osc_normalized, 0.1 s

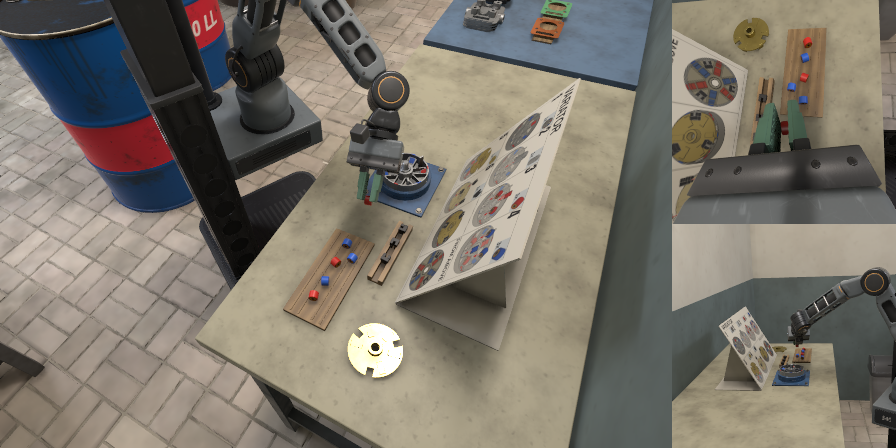R 48 -526 123, -58 -51 -63, -66 75 0, 13. Base. Camera -248 -947 706, 28 54 -79, 85 -53 -5

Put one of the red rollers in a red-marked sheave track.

[0.122, 0.057, -0.007, 0.016, -0.024, -0.047, 1.00, 0.000, 0.000, 0.000]
